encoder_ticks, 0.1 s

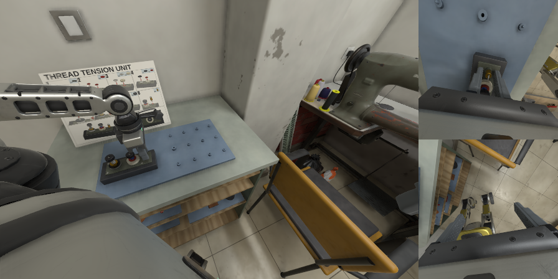R joints 131 57 -96 129 -55 98 -106, 282 -192 295, 0 0 -100, 0 -100 0, 110. L joints 61 101 -77 129 84 -75 -9, 272 399 74, 0 0 -100, -62 -78 0, 24. Torso joints 434. Base. Head 30 45. Camera 111 41 460, 61 35 -71, 50 -87 0
3536,2692,957,3518,1426,3160,840,110,2744,3193,1174,3513,3008,1194,1945,24,434,0,0,2048,2388,2558

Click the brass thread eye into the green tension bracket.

3537,2693,958,3519,1426,3160,840,110,2756,3201,1195,3519,3030,1168,1940,24,434,0,0,2048,2388,2558
